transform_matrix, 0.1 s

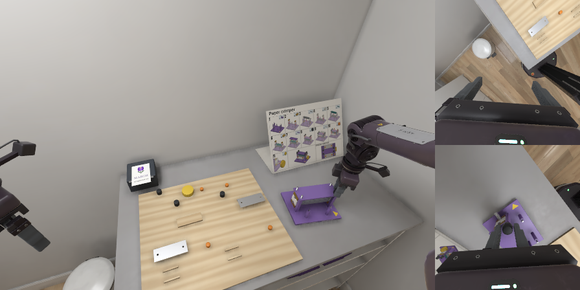R 447 -611 116, 0 0 -100, -75 66 0, 28. L 453 270 351, 0 0 -100, -71 -70 0, 110. Base. Camera 136 -29 739, 73 -25 -64, -32 -95 0
right matrix: -0.665 -0.747 -0.005 0.447 -0.747 0.665 -0.001 -0.611 0.004 0.003 -1.000 0.116; gripper: 0.028
left matrix: 0.699 -0.715 -0.004 0.453 -0.715 -0.699 -0.002 0.270 -0.002 0.004 -1.000 0.351; gripper: 0.110
base: 0.000 0.000 0.000

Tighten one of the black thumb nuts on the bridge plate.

right matrix: -0.669 -0.743 -0.003 0.446 -0.743 0.669 -0.001 -0.611 0.002 0.001 -1.000 0.116; gripper: 0.012
left matrix: 0.699 -0.715 -0.004 0.453 -0.715 -0.699 -0.002 0.270 -0.001 0.004 -1.000 0.351
